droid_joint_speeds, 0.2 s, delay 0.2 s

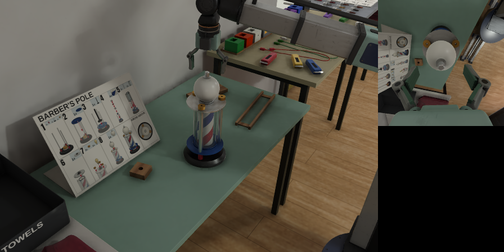R joints 71 101 144 144 0 -101 89, 291 -694 359, 0 0 -100, -34 94 0, 95. Torso joints 695. Base. Camera 1225 -81 893, -67 -49 -56, -59 80 0

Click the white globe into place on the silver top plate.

[0.00, 0.05, 0.004, 0.004, 0.00, -0.05, 0.00, 0.00, 0.000, 0.000, 0.000, 0.00]
